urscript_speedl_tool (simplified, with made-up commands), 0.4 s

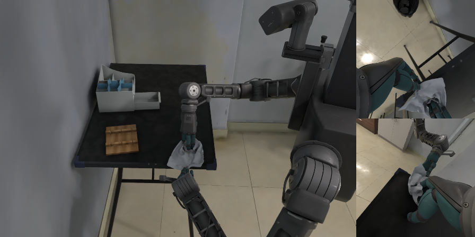R 72 939 1050, 4 100 5, -10 6 -99, 51, tips 15 14 124, 24 81 126, 7 80 125, -10 40 66. L 40 947 884, 10 10 99, 1 -99 10, 0, tips 16 -43 125, 22 -54 127, 4 -44 123, -12 -47 122. Base. Camera 1737, 1 61 79, 100 -2 0

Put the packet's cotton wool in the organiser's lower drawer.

right: speedl(in_tool([-0.001, -0.035, 0.001, 0.00, 0.00, 0.00]), a=5)
right: rq_move(119)
right: set_thumb([0.000, 0.000, 0.000])
right: set_index([0.000, -0.002, -0.003])
right: set_middle([0.000, 0.000, 0.000])
right: set_ring([0.000, 0.000, 0.000])
left: speedl(in_tool([0.000, 0.000, 0.000, 0.00, 0.00, 0.00]), a=5)
left: rq_move(255)
left: set_thumb([0.000, 0.000, 0.000])
left: set_index([0.000, 0.000, 0.000])
left: set_middle([0.000, 0.000, 0.000])
left: set_ring([0.000, 0.000, 0.000])
set_base([0.000, 0.000, 0.000])
